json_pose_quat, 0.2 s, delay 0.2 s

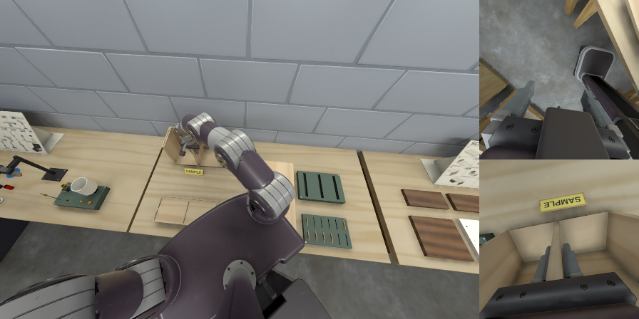R 578 -111 924, 6 -4 -100, 63 78 1, 19. L 101 464 1079, 0 0 -100, 1 -100 0, 94. Base. Head -34 60. Camera -9 -35 1738, 41 -28 -87, -57 -82 0
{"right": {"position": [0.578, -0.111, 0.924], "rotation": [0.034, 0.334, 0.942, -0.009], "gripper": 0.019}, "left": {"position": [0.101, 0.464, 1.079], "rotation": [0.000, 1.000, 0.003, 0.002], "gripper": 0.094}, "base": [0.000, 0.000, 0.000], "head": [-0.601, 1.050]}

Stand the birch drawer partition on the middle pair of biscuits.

{"right": {"position": [0.576, -0.111, 0.921], "rotation": [0.026, 0.334, 0.942, -0.003], "gripper": 0.042}, "left": {"position": [0.105, 0.463, 1.079], "rotation": [0.000, 1.000, 0.003, 0.001]}}
